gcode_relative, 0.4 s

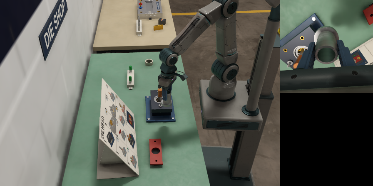R 366 207 198, 1 1 -100, 41 91 1, 40. Base. Camera 365 1414 1155, 9 -78 -62, -100 -9 -3

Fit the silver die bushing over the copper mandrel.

G91 G1 X27.1 Y-84.9 Z16.5 A0.0 B0.0 C0.0 S0.5
